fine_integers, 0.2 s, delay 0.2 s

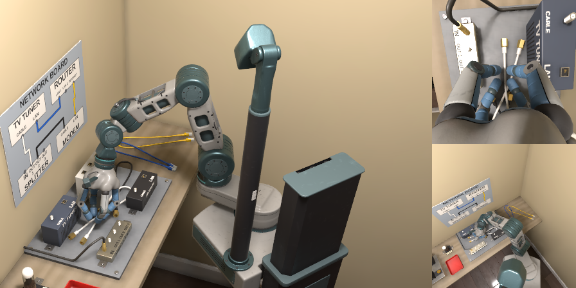R 287 451 58, -22 31 -93, 96 -10 -26, 24, tips 0 -21 158, 21 0 157, 0 22 158, -21 0 157. Base. Camera -910 912 1312, 64 -47 -61, -55 -83 7
28696,45062,5759,-20831,-18015,-477,2372,0,-2091,15755,2052,0,15716,0,2181,15771,-2137,0,15740,0,0,0

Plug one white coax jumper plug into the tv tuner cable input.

27765,46572,6252,-19221,-16330,-800,2375,0,-2097,15753,2064,0,15713,0,2150,15786,-2105,0,15739,1,0,4
